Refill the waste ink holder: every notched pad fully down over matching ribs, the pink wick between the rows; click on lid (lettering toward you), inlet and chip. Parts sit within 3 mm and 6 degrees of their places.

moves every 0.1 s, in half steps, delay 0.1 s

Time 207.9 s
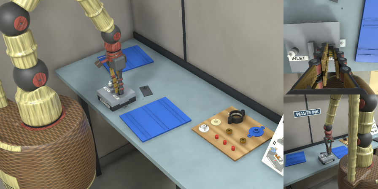C534 R449769655500600501557500418011e410610618

R500520498
R500522498
R500524498
R498518498
hold
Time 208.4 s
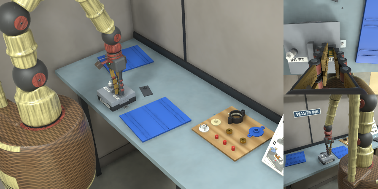C534 R449771655500600500557500418011e412611619

Re507518506
hold
hold
hold
R500510498
R498504498
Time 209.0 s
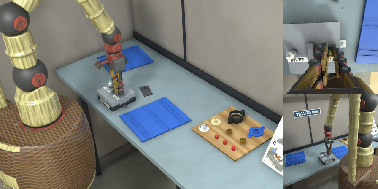C534 R449771655500600500557500418011e411611619

R498500498
R500496498
hold
hold
R500496498500500500540
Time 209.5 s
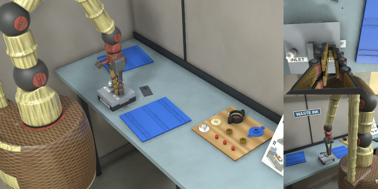C534 R449771655500600500557500418011e411611618

R500496498500500500540
R500496498500500500540
R500496498500500500540
R500496498500500500540
R498498498500500500540
R498498498500500500539
hold
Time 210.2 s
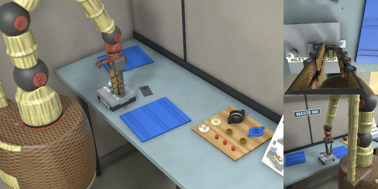C534 R449771655500600500557500418030e411611618

hold
hold
hold
hold
R498494498
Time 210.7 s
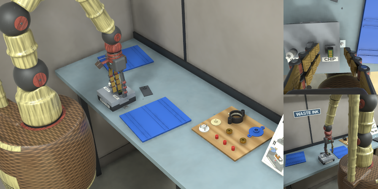C534 R449771655500600500557500418059e411611618

R498478498
R498456498
R496424497
R495402493
R492390488
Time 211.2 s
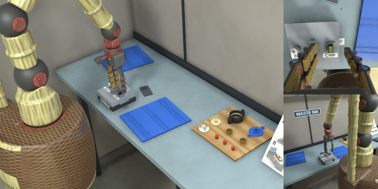C534 R449763655500600500557500418060e406607614

R485398483
R482426478
R480458478
R487482483
hold
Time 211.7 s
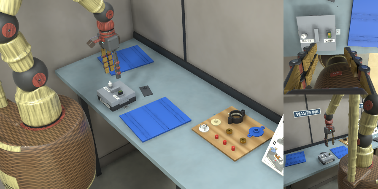C534 R446743652500600500557500418060e392599601

hold
hold
hold
hold
hold
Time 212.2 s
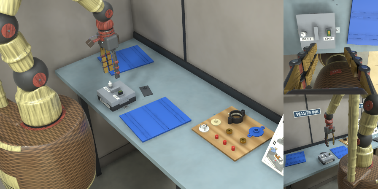C534 R445742651500600500557500418060e391598600

R497496495
hold
R499496496
hold
hold
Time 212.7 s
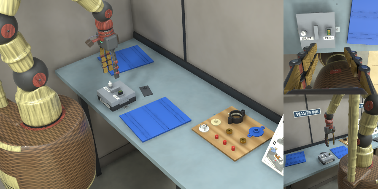C534 R445742650500600500557500418060e391598599

hold
R494504511502500500464
R486514530
R477526552500500500500
R472534570
R468540577
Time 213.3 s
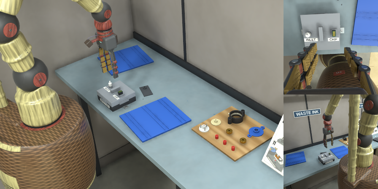C534 R442745656500600500557500418060e393599603

R468542577
R472542566
R476542550
R485542532
R492538517
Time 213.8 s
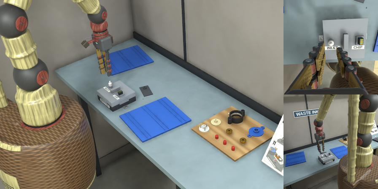C534 R435756674500600499557499418024e399605619

R497534505
R498526500
R499520496
R500512498
R500510498
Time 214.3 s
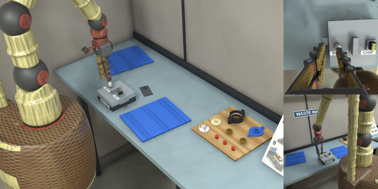C534 R434764677500600500557500418024e402609625

R500514498
R499520496
R499522496
hold
hold
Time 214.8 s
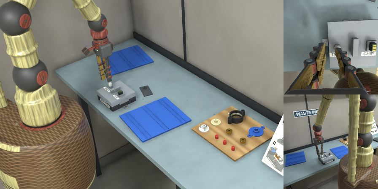C534 R434765677501600500557499418024e403610626

hold
R496520499
hold
hold
hold
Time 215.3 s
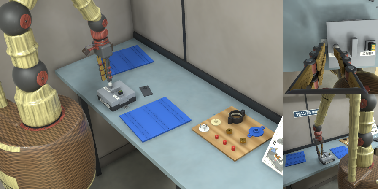C534 R435765676501600499557498418024e403610627

hold
hold
R496506501504500503503
R496494501
R499486496
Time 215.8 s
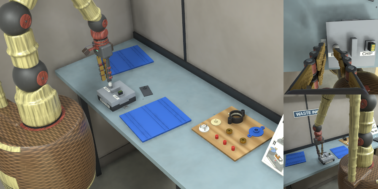C534 R435766676501600499557498418024e403610627

R504482489
R511484478
R513490474
R510496482
hold
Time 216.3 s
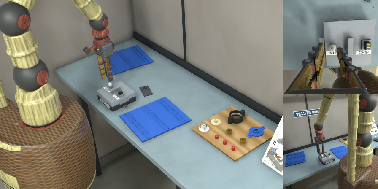C534 R436763674500600500557500418028e402608623

hold
R498498498
hold
R501504496
R500518498
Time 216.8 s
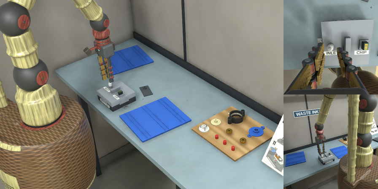C534 R436763673500600500557500418028e402608622

R500528498
R500530498500498502500
R500522498
hold
hold
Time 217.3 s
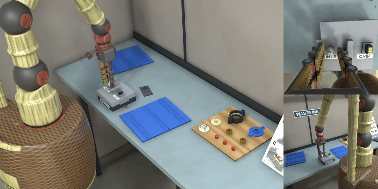C534 R437770673499600500558500418028e405611627

hold
R501496496502500500472
hold
hold
hold
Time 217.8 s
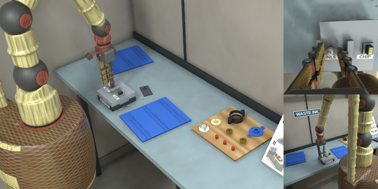C534 R437770673499600500558501418028e406611626

hold
hold
R500498498
hold
hold
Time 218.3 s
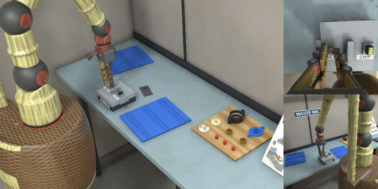C534 R437770673499600500558501418014e405611626

hold
hold
hold
R500502498
R500508498
